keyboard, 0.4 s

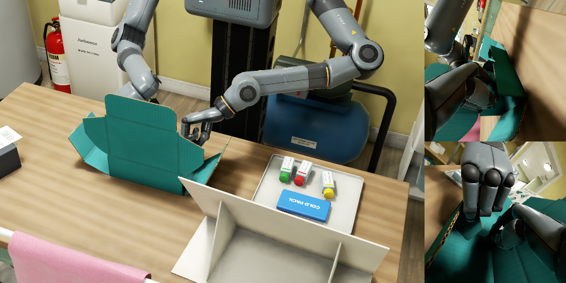R -56 946 1027, 22 93 -29, 79 -35 -50, 0, tips 13 43 121, 24 53 124, 6 45 63, -14 43 56. L -29 935 1089, -22 84 -50, 97 14 -20, 0, tips 15 -39 123, 24 -48 123, 6 -45 63, -14 -43 57. Base. Camera 1001, 2 64 77, 100 -3 0

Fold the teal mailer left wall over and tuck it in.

R> d1 s1 thumb 0 -3 0 index 0 3 0 L> a1 f6 s5 q1 thumb -9 2 2
